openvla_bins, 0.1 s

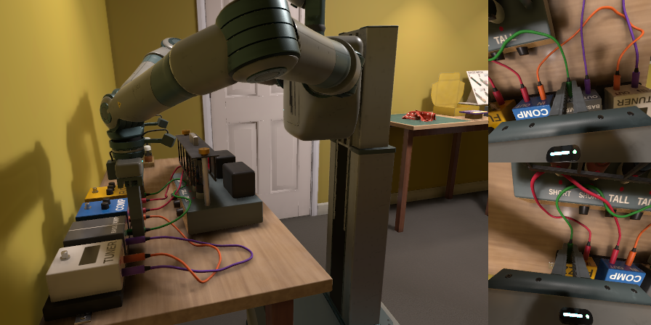R -295 89 952, 4 96 27, 26 25 -93, 12. L -232 146 738, 3 96 26, 27 25 -93, 13. Base. Camera 377, -3 -96 -26

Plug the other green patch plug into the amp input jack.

129 128 128 128 128 128 0 128 128 128 128 128 128 1 128 128 128
